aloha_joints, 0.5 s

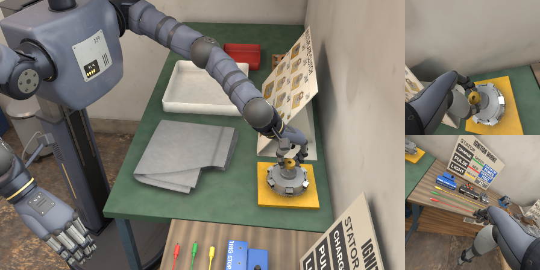R joints -4 142 -34 123 -17 3 148, 416 -448 1052, 0 0 -100, 100 0 0, 96, tips 15 -12 123, 21 106 124, 4 106 125, -13 107 122, -28 104 102. L joints 78 -3 -77 38 35 -88 90, 722 68 953, 0 0 -100, -66 -76 0, 27, tips 16 -24 124, 23 -66 126, 6 -66 125, -10 -43 56, -22 -42 51. Torso joints 725. Camera 892 -688 1705, -39 65 -65, 87 49 -4
[1.360, -0.060, -1.345, 0.663, 0.608, -1.541, 1.579, 0.28, 0.016, -0.024, 0.124, 0.023, -0.066, 0.126, 0.006, -0.066, 0.125, -0.010, -0.043, 0.056, -0.022, -0.042, 0.051, -0.064, 2.477, -0.601, 2.155, -0.302, 0.058, 2.580, 1.00, 0.015, -0.012, 0.123, 0.021, 0.106, 0.124, 0.004, 0.106, 0.125, -0.013, 0.107, 0.122, -0.028, 0.104, 0.102, 0.725]

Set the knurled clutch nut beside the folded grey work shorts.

[1.391, -0.048, -1.374, 0.686, 0.654, -1.560, 1.584, 0.12, 0.016, -0.039, 0.120, 0.022, -0.057, 0.124, 0.006, -0.060, 0.123, -0.011, -0.042, 0.057, -0.021, -0.041, 0.051, -0.068, 2.474, -0.601, 2.156, -0.303, 0.053, 2.579, 1.00, 0.015, -0.012, 0.123, 0.021, 0.106, 0.124, 0.004, 0.106, 0.125, -0.013, 0.107, 0.122, -0.028, 0.104, 0.102, 0.727]
